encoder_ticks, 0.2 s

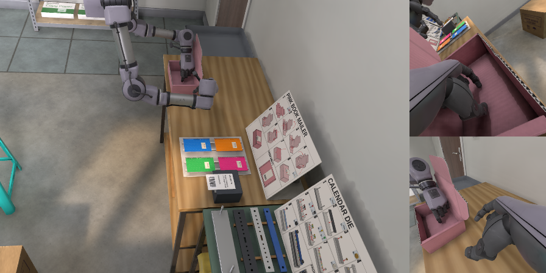R joints 5 25 80 -105 77 146, 423 -201 941, -33 49 -81, 83 56 1, 38, tips 15 10 125, 24 83 126, 5 43 74, -11 40 66, -27 38 59. L joints 3 -4 77 -147 81 87, 379 43 816, -1 2 -100, -4 100 2, 19, tips 16 -24 123, 23 -74 124, 5 -43 70, -11 -40 62, -27 -38 56. Torso joints 578. Base. Camera 60 -1477 2039, 22 64 -73, 97 -17 14
2102,2332,2957,851,2921,3704,38,15,10,125,24,83,126,5,43,74,-11,40,66,-27,38,59,2079,2008,2928,375,2965,3040,19,16,-24,123,23,-74,124,5,-43,70,-11,-40,62,-27,-38,56,578,0,0,2048

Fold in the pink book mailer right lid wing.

2124,2334,2909,877,2906,3718,49,15,4,125,25,90,126,5,43,74,-12,40,65,-27,38,59,2079,2007,2919,357,2951,3038,42,15,-6,124,24,-88,125,5,-43,74,-11,-40,66,-27,-38,60,578,0,0,2048
